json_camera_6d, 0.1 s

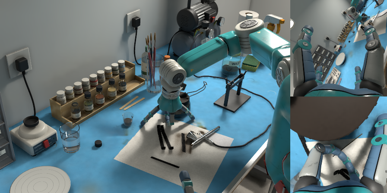R 81 91 1304, -3 78 63, 19 62 -76, 0, tips 0 -4 112, 91 0 113, 0 6 112, -91 0 113. L 55 192 612, -22 -48 85, 97 -1 24, 126, tips 0 73 123, 73 0 123, 0 -73 123, -73 0 123. Camera 787, 2 -84 -55
{"right": {"position": [0.081, 0.091, 1.304], "rotation": [0.981, -0.097, 0.169, 0.192, 0.619, -0.761], "gripper": 0.000, "thumb": [0.000, -0.004, 0.112], "index": [0.091, 0.000, 0.113], "middle": [0.000, 0.006, 0.112], "ring": [-0.091, 0.000, 0.113]}, "left": {"position": [0.055, 0.192, 0.612], "rotation": [0.108, -0.879, -0.465, 0.970, -0.009, 0.241], "gripper": 0.126, "thumb": [0.000, 0.073, 0.123], "index": [0.073, 0.000, 0.123], "middle": [0.000, -0.073, 0.123], "ring": [-0.073, 0.000, 0.123]}}

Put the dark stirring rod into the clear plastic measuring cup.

{"right": {"position": [0.081, 0.091, 1.305], "rotation": [0.981, -0.098, 0.167, 0.192, 0.620, -0.761], "gripper": 0.000, "thumb": [0.000, 0.001, 0.109], "index": [0.085, 0.000, 0.117], "middle": [0.000, -0.002, 0.108], "ring": [-0.087, 0.000, 0.116]}, "left": {"position": [0.054, 0.192, 0.612], "rotation": [0.108, -0.879, -0.465, 0.970, -0.008, 0.242], "gripper": 0.126, "thumb": [0.000, 0.073, 0.123], "index": [0.073, 0.000, 0.123], "middle": [0.000, -0.073, 0.123], "ring": [-0.073, 0.000, 0.123]}}
